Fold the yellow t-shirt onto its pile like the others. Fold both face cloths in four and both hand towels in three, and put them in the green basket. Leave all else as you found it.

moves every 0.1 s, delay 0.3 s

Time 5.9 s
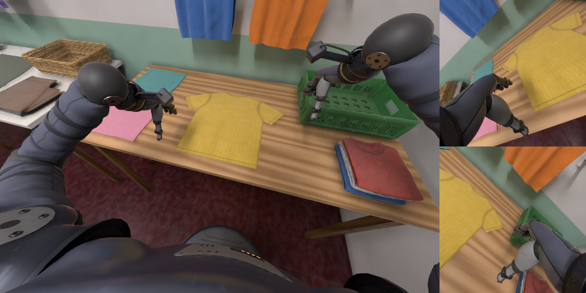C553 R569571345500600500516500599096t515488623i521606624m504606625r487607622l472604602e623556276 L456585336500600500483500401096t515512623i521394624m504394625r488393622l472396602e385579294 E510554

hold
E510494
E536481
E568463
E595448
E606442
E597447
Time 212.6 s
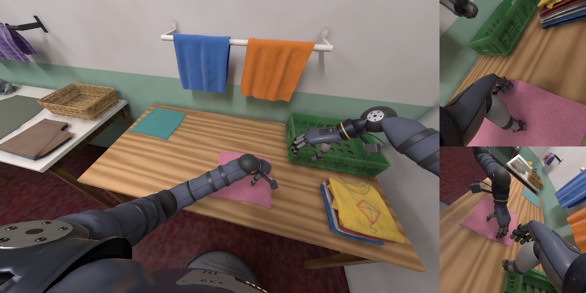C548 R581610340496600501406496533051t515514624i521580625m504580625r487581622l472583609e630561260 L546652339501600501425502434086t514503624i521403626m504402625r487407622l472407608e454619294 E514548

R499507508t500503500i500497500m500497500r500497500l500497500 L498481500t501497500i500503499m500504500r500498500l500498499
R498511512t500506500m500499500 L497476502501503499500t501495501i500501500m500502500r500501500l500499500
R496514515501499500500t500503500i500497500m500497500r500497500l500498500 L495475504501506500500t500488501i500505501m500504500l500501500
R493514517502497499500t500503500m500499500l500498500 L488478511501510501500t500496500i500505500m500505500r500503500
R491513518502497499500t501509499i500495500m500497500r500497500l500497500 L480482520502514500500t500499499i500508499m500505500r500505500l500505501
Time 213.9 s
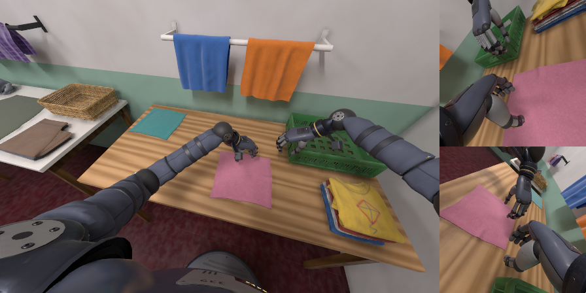C548 R572625357498600506403497525034t515523624i521572625m504574625r487573622l472575609e616569278 L524634359502600506405504470058t515490624i521417625m504416625r487417622l473418609e435606309 E514548

R482519512501498500500t500500501m500497500 L474511523501517500500t500496500i500505500m500505500r500505500
R482522511501498500500t500504500i500498500m500499500r500498500l500498500 L476514521501516500500t500493500i500504500r500505500l500506500
R484525510501498499500t499500500m500497500 L481517518501516501500t500496500i500504500m500505500r500505500
R486526508 L486518514501514501500t500496500i500504500m500505500r500505500
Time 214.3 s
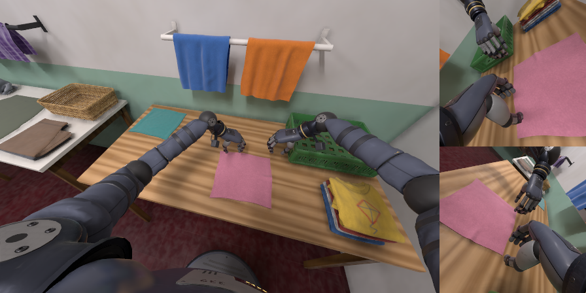C548 R564633363498600506402496522031t515525624i521570625m504571625r487571622l472573609e608573284 L512637370504600506400504495044t515483624i521424625m504424625r487423622l473424609e432600313 E514548

R490522505501499500500t500499500m500499500 L492517508500508500500t500496500i500504500r500504500
R495516502 L497514504t500498500i500501500m501500500
R499508501 L499507501t500491498i500504499m500502499
Lt500498499i500501500m500501500
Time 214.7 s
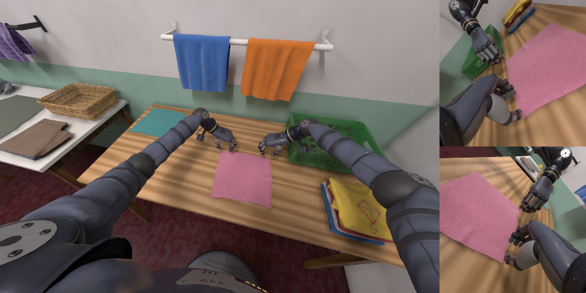C548 R557644367498600507402497519028t515526624i521568625m504568625r487569622l472571609e599579288 L504644377505600506402504517033t515478624i521429625m504431625r488430622l472429609e436598315 E514548

L500500500t500493499i500503500m500502500
Lt500501500i500499500m500499500
R500500500 Lt500495500i500502500m500501500
R500502500 L501501500t500505501i500499500m500499500
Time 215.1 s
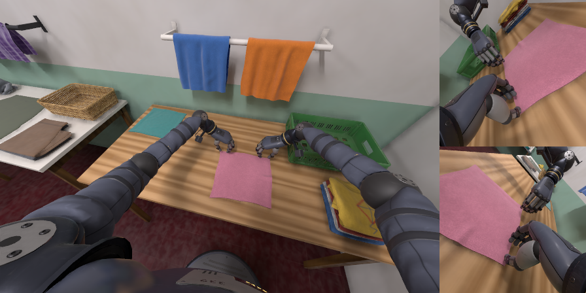C548 R556647368498600508402496519028t515526624i521568625m504569625r487569622l472571609e597580289 L504647377505600506402504517024t515472623i521432625m504432625r488431622l472429609e437598316 E514548

R501503500 L502503500
R502505501 L503506501
R502507501 L503507502
R501506500 L503506501
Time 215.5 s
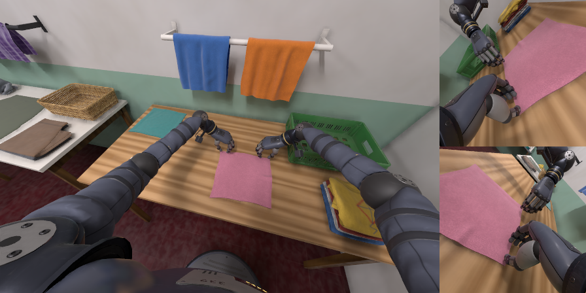C548 R557648368498600508402497519028t515526624i521568625m504569625r487569622l472571609e597580289 L504648377505600506402504518026t515473624i521432625m504432625r488431622l472429609e438598316 E514548

R500504500 L502504501
hold
hold
R500500500
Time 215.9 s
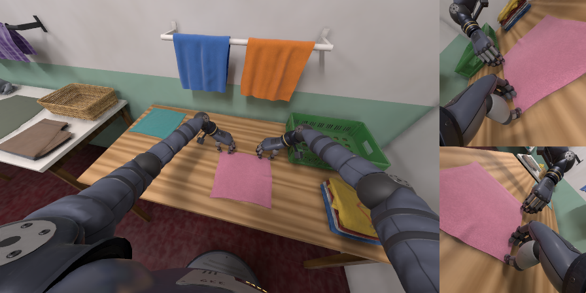C548 R557650368498600508402497519028t515526624i521568625m504569625r487569622l472571609e596581289 L505650378505600506402504517028t515475624i521431625m504432625r488431622l472429609e440598316 E514548

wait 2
R500501500 L500501499
R500503500 L500502500
R500503500 L500503500
R500503500 L500503500
R500503500 L500504500
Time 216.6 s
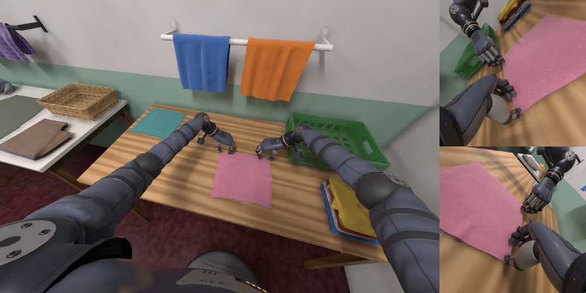C548 R557651368498600508402497519028t515526624i521568625m504569625r487569622l472571609e595582289 L505651378505600506402504517028t515475624i521431625m504432625r488431622l472429609e440598316 E514548

R500503500t500503500i500497500m500497500r500497500l500497500 Lt500497500i500502500m500503500r500503500l500503500
R499503501t501506499i500498500m500499500r500494500l500494500 L501504500t500496499i500501500m500501500r500505500l500505500
R498503501t501512497i500495499m500497499 L502504500t501490498i500503500m500501500
R498503501t502516496i500492498m500496499r500496500l501496500 L502504500t501484496i500506499m500503499l500503500
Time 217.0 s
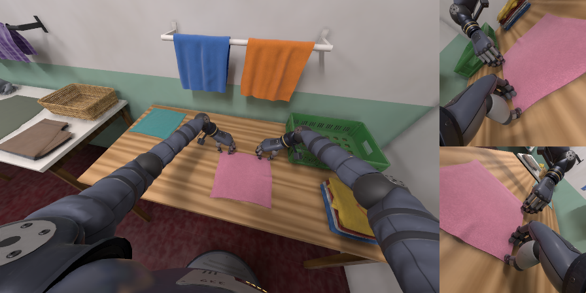C548 R557652368498600508402497519027t515525624i521568625m504568625r487569622l472571609e595582290 L505651379505600506402504517028t515475624i521432625m504432625r488432622l472430609e441598316 E514548

R498503501 L503503500i500506499r500501500
R499503501r500498500l500498500 L502503499t501491498i500506499m500503500r500502500l500502500
R499502500t500504499i500496499m500498500r500497500l500497500 L501503500i500505499m500502500r500503500l500502500
R499503500m500498500 L501503500t500497500i500504499m500503500r500503500l500503500
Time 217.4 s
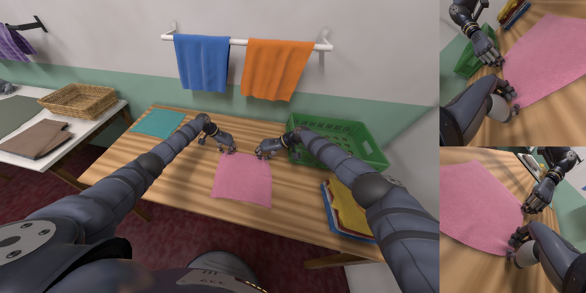C548 R556652369498600508402496519007t516540621i521561624m504564624r487563622l473565609e594583290 L507652378505600506402504518010t516461621i521436624m504436624r488436622l472434609e441598316 E514548

R499503501t500504499i500496499m500498500r500498500l500498500 L502503500t500497499i500504499r500503500
R498503501m500498500r500498500l500498500 L502503500t500496499i500504499m500502500l500503500
R498503501i499496500 L502503500m500502500r500502500
Rt500505499m500498500 Li500504500
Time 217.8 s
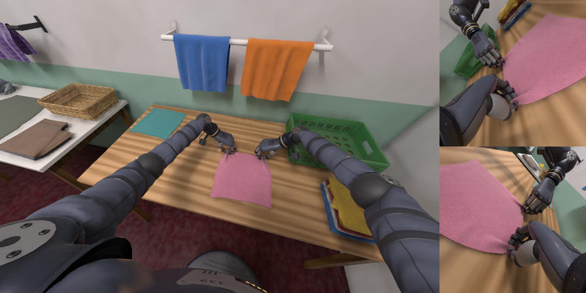C548 R555652369498600508402496519004t516542621i521560624m504561624r487560622l472562609e593583290 L507652378506600506402504517003t516458621i521440624m504439624r488440622l472437609e442598316 E514548

R499504500i500496499r500499500l500499500 L501504500m500502500l500501500
Rt500507498i500495499m500498500r500498500l500498500 Lt500495498i500504499r500501500l500501500
Rm500497500 L500504500i500504499m500502500r500502500l500502500
R500503500m500497499 Lt500493498
Rt500508498i500495499r500499500l500499500 Lm500502499
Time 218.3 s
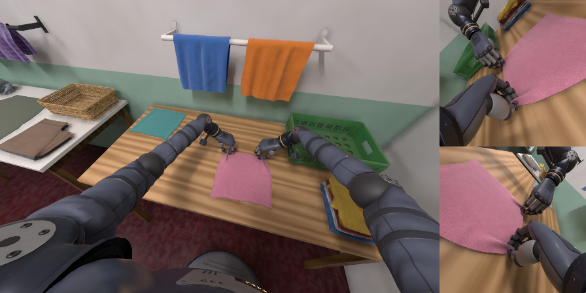C548 R555652369498600508402496519003t516541622i521558624m504560625r487557622l472559609e593583291 L508652378506600506402504517002t516458621i521441624m504441624r488442622l472440609e442598316 E514548

R500504500i500494498r500499500 Li500505499
Rl500499500 Lm500502499r500501500l500501500
R500503500t500509497i500493498m500497499r500498500l500499500 L500503500
R499497499502500499500 L500497498502501500500
R499489497504500499500l500499500 L500489497505501500500
R499479494507500498500m500497499 L499480494507501500500t500492498m500502500
R499472491509500498500i499492497l500499500 L498473490510501499500i499506498
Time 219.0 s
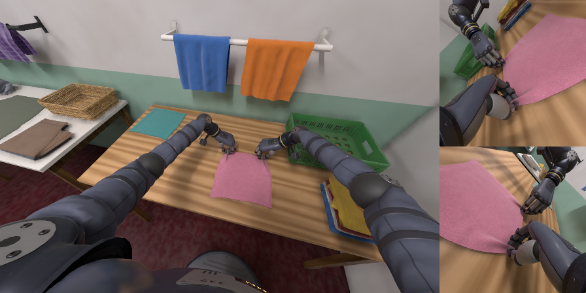C548 R555652369498600508402496519002t516542622i521559625m504559624r487555622l472557609e595583289 L508651378506600506402504518002t516458622i521441625m504442624r488444622l472442609e441599316 E514548

R498473487511500498500 L497474487512500498500t500492497m500503499r500501500l500501500
R497476486513500497500m500497499e530487478 L496477486513500497500t500492497i500508498r500502500
R497479484515500497500e528488478 L496480484514500497500l500501500
R496482481515499497500e526489476 L496482482515500497500m500503499
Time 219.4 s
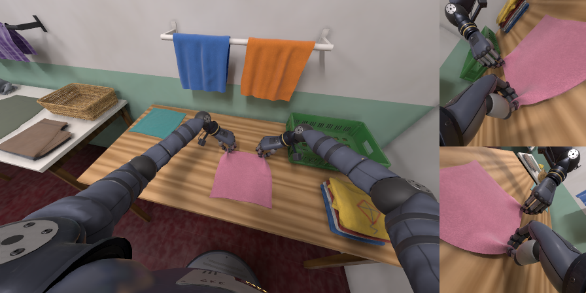C548 R554642366501598520402497519002t516542622i521559625m504558625r487554622l472556609e607579282 L507642375506598520402503519001t516457622i521440625m504442625r488444622l472442609e431601312 E514548

R495486478515499497500 L496485479515501497500t500491497l500501500
R495488477515500497500 L496488477515501497500i499508497m500503499
R495492475514500497500 L495492475515500497500
R494494472515500497500 L494494473515500497500m500504499r500501500
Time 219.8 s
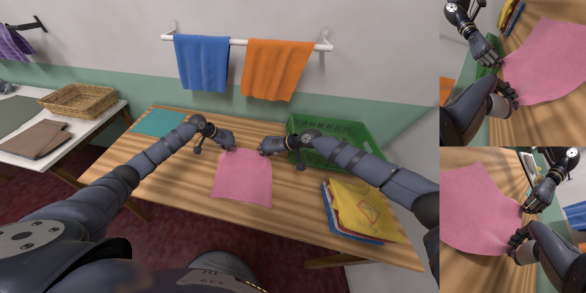C548 R553634359505591542402498518002t516542622i521559625m504558625r487554622l472556609e619574272 L506634368510591541402502520001t516458622i521441625m504442624r488446622l472443609e418604304 E514548

R494496470515500497500 L494495470515500497500
R494497469515500497500t501509497 L494496468515500497500t501490496l500501500
R494500470515500497500 L494499469515500497500i500509497
R494502471516500497500 L494503471515500497500
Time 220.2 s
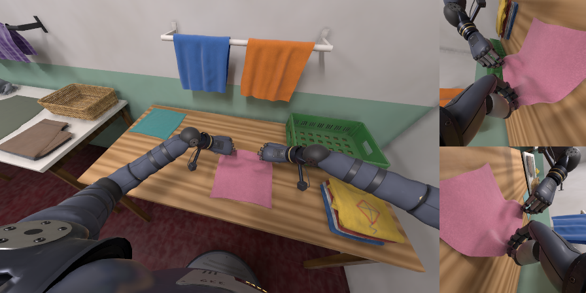C548 R551629348509578562402498517002t516542622i521559625m504558625r487554622l472556609e626576260 L504629357514578561402501521001t516458623i521441625m504443625r488447622l472444609e408608293 E514548

R494506472516500497500r500499500 L494507472515500497500
R495510473516500496500 L494510472515500497500
R495513474516500496500m501496499 L495513473515500497500
R495514475516500496500 L495514474515500497500
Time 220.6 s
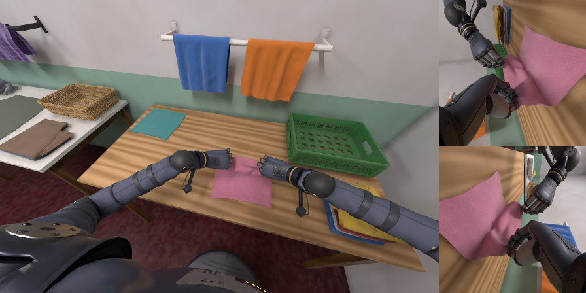C548 R548629335511562578401497517002t516542623i521559625m504558625r487554622l472556609e628588244 L502629345517561577402501521001t516458623i521441625m504443625r488447622l472445609e400612277 E514548

R495515477516500496500t501510496i500491497l500499500 L495515476516500497500
R495516478516500497500 L495515479516500497500
R495517480516500497500 L496517480515500497500
R496518482515500496500 L497518482515500497500
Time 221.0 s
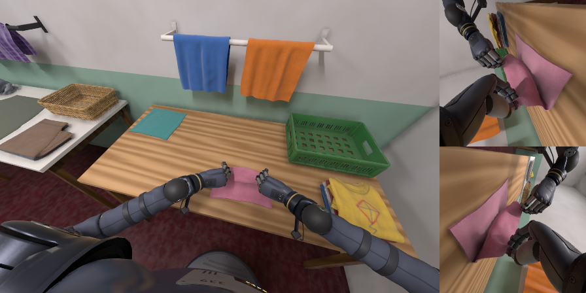C548 R546633324514541590401498516001t516542623i521559625m504558625r487553622l472556609e622602224 L499634333520541589402501521001t516458623i522441625m504443625r488447622l472445609e397617256 E514548

R497515487511500497500 L497515487512500498500
R499512491507501498500 L498510492507500499500
R500507496503501498500 L499506497
R500503499 L500502500501500500500
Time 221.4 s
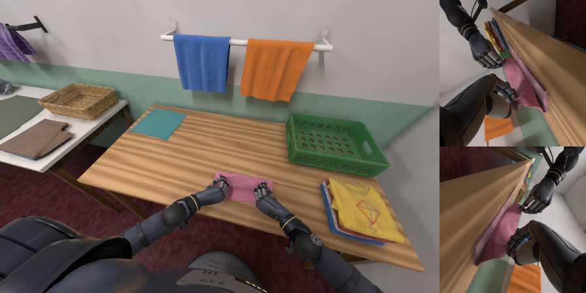C548 R544640316514519597401498515001t516542623i521559625m505558625r487553622l472555609e603615200 L498640325521519596402500522001t516458623i522441625m504443625r488447622l472445609e402619236 E514548

hold
hold
hold
R499502498503500500500 L500503498502500499500
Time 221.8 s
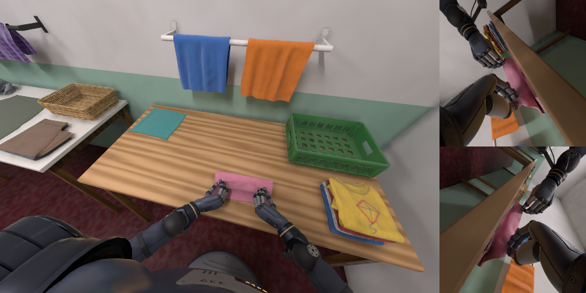C548 R545642315515515598401500515001t516542623i521559625m505557625r487553622l472555609e597618195 L498642324521514597402500522001t516458623i522441625m504443625r488447622l472445609e403620233 E514548

R499506496506500499500 L499506495505500498500
R498510492509500498500 L498509492509500498500
R498511489511500498500e432512477 L498511490511500498500
R499510491509500498500e448507486 L498510492508500498500
